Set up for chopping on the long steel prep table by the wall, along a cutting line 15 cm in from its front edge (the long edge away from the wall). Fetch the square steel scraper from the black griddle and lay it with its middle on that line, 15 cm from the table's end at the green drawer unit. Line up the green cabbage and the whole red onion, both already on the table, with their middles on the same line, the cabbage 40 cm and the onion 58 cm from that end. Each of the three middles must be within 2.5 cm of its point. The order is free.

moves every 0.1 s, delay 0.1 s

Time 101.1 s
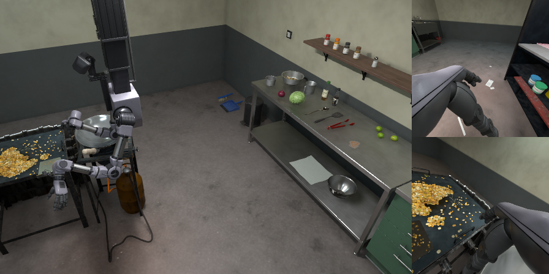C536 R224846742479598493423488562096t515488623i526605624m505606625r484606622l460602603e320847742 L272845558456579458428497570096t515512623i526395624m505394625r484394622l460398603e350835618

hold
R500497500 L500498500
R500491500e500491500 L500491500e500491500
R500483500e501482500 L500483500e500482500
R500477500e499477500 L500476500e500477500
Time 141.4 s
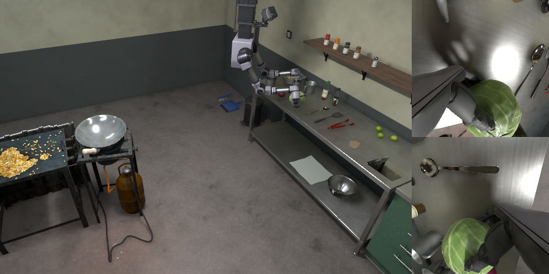C536 R722848888528513595516597482088t514495624i525597625m505600625r485596621l463592608e626816876 L729849915477515404476403491088t515499625i526399625m505394624r485401621l462407608e651817971

R503466506 L499465487
R502465504t501510502m500495501r500497501 L497463485r500504501
R501464503 L497461484
R501464502 L497461484
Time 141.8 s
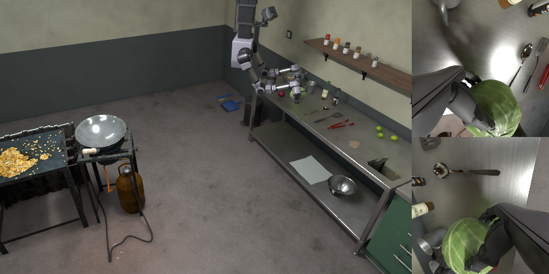C536 R722836887528514595516597481089t515496624i525598625m505600624r485596621l463591608e627816876 L729836914478515404477403490089t515499625i526398625m505393624r484400621l462407608e652817969

R500465502 L496463483
R500469501 L495467483
R500473501r500497501 L496470483
R501480503 L497477485
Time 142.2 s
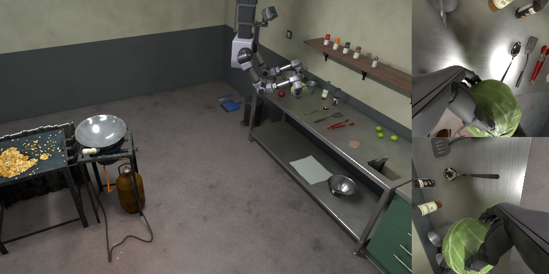C536 R721822884528514595516597481089t514496624i525598625m505601625r485597621l463591608e629814874 L728823911478515404477403490089t514499625i526398624m505393624r484399621l462407608e653815965

R502487505 L497484487
R502493507 L497490489
hold
hold
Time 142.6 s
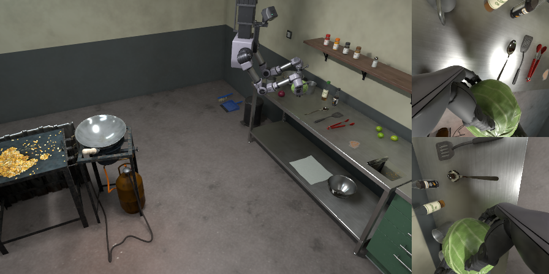C536 R720817883528514595516597481089t514496624i525598625m505601625r485598621l463591608e630814872 L727817909478515404476403490089t514499625i526397624m505393623r484399621l462407608e654814963

B500499500
B502497500
B506494500
B510489500
B515484500
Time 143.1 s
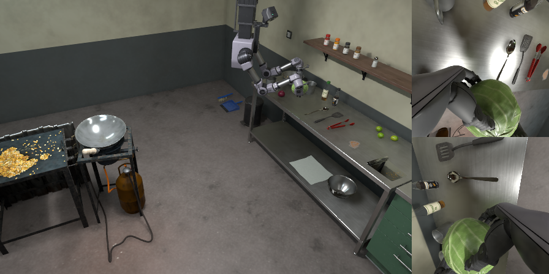C536 R721817881528514595516597481089t514496624i525598625m505601625r485598621l463591608e631814870 L728817908477515404477403490089t514499625i526397624m505393623r484399621l462407608e655814961

L499495489 B519480500
B522476500
B526472500
B529468500
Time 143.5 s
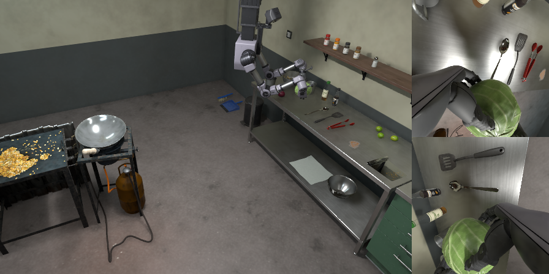C536 R727817870528514595516597481089t514496624i525598625m505601625r485598621l463591608e636814860 L734817897478515404476403490089t514499625i526397624m505393623r484399621l462407608e660814952

B533464500
B536461500
B539458500
B540456500
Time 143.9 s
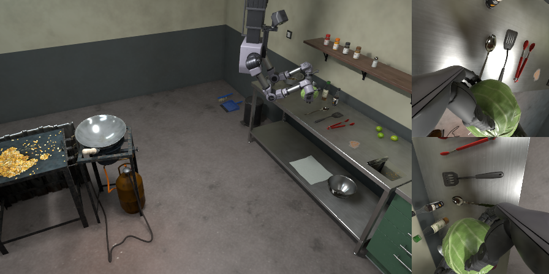C536 R737817851528514595516597481089t514496624i525598625m505601625r485598621l463591608e646814842 L744817877478515404476403490089t514499625i526397624m505393623r484399621l462407608e670814933

B543452500
B545450500
B548448500
R504497508 B549447500
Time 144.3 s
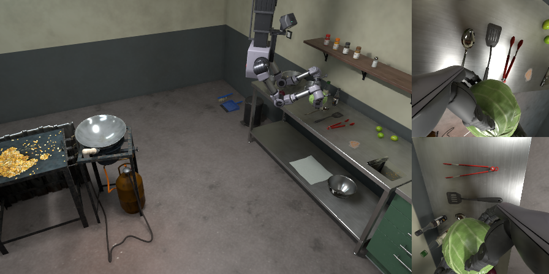C536 R750817826528514595516597481089t514496624i525598625m505601625r485598621l463591608e658814818 L757817853478515404476403490089t514499625i526397624m505393623r484399621l462407608e682814909

B550445500
B550445499
B550446499
B550446500
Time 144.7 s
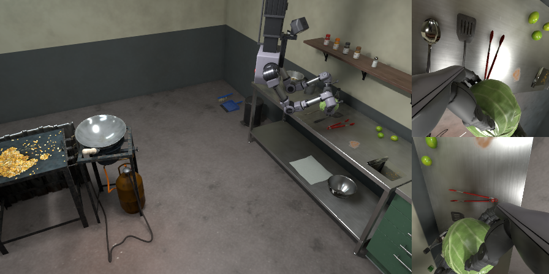C536 R765817797528514595516597481089t514496624i525598625m505601625r485598621l463591608e673814790 L772817824477515404476403490089t514499625i526397624m505393623r484399621l462407608e697814881

B549446500
B548447500
B548447500
B546449500
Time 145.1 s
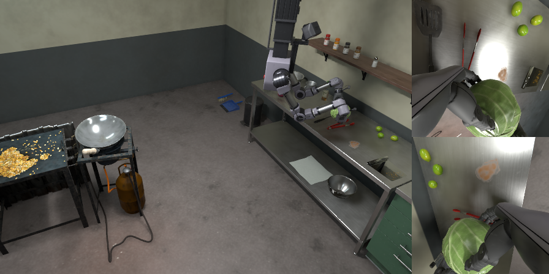C536 R779817769528514595516597481089t514496624i525598625m505601625r485598621l463591608e688814762 L786817796477515404476403490089t514499625i526397624m505393623r484399621l462407608e712814853

B545451500
B544453500
B541456500
B537459500
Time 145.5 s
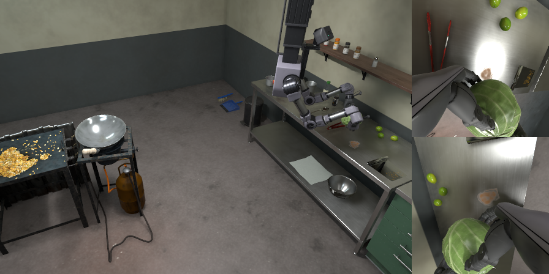C536 R793816744528514595516597481089t514496624i525598625m505601625r485598621l463591608e701814736 L800817771477515404476403490089t514499625i526397624m505393623r484399621l462407608e725814827

B535461500
B532465500
R503498509 B529469500
B524473500
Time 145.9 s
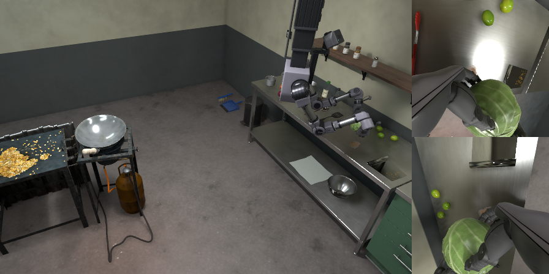C536 R803816725528514595516597481089t514496624i525598625m505601625r485598621l463591608e711814716 L810817751477515404476403490089t514499625i526397624m505393623r484399621l462407608e736814807

B521477500
B517482500
B513486500
B509490500
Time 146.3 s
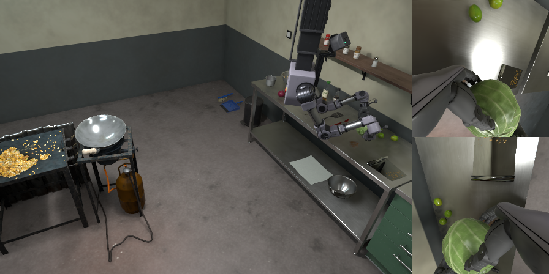C536 R808816714528514595516597481089t514496624i525598625m505601625r485598621l463591608e718814704 L815817740477515404476403490089t514499625i526397624m505393623r484399621l462407608e742814795

B505495500
hold
hold
hold
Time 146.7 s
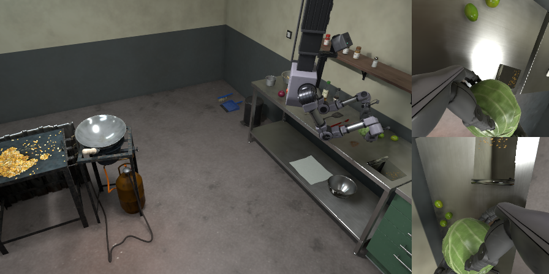C536 R810816712528514595516597481089t514496624i525598625m505601625r485598621l463591608e719814701 L817817738477515404476403490089t514499625i526397624m505393623r484399621l462407608e744814792

hold
hold
hold
hold
R503499509 L498497490
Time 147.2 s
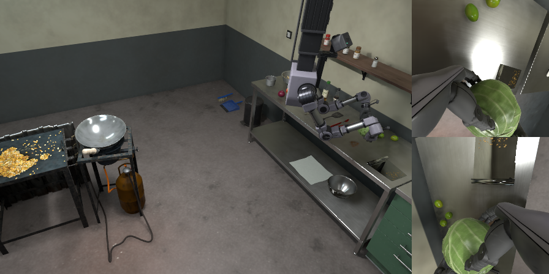C536 R809817712528514595516597481089t514496624i525598625m505601625r485598621l463591608e719814701 L816817739477515404476403490089t514499625i526397624m505393623r484399621l462407608e744814792

R503502509 L498500490
R502507508 L497504489
R501513508 L496510488
R500518507 L495515487
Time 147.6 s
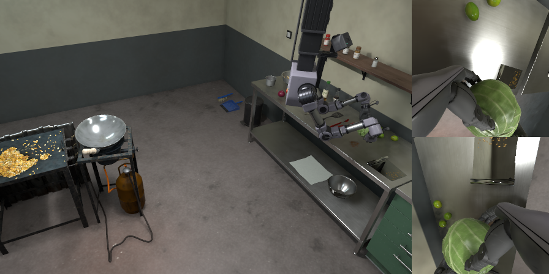C536 R809819711528514595516597481089t514496624i525598625m505601625r485598621l463591608e719814701 L816820738477515404476403490089t514499625i526397624m505393623r484399621l462407608e743814792

R500522507 L495519487
R500524507 L495521487
R500527508 L496524487
R500529508r500497501 L496525487
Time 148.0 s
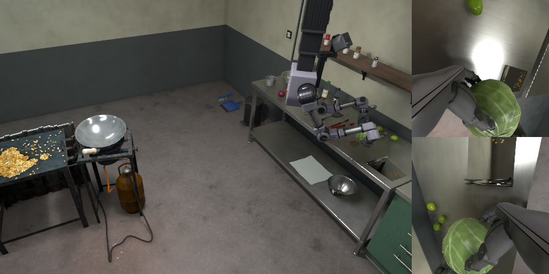C536 R808829710528514595516597481089t514496624i525599625m505601625r485598621l463591608e715816700 L815830737477516404476403490090t514499625i526397624m505392623r484399620l462407608e740816792

R501529508 L496526488
R502527508 L496524488r500504501
R502526509 L497523488
R502524509 L497521488
